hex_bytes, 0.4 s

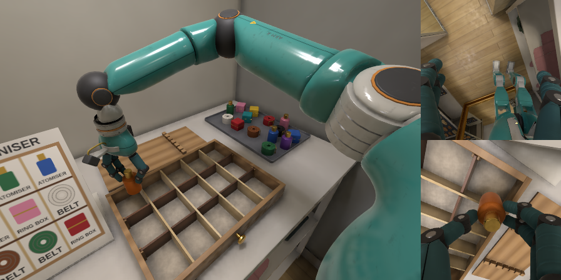R -219 366 352, -2 100 1, -95 -2 33, 32, tips 0 -26 145, 12 24 146, -12 23 146. L -143 265 -284, -1 100 0, -17 0 99, 126, tips 0 75 145, 12 -74 147, -12 -74 147. Base. Camera 1323, -1 58 81, 100 2 0

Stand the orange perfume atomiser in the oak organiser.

8CE82B846800800800DC5800800800800800800800800800800800800800800800000800800800800800800800800800800800800
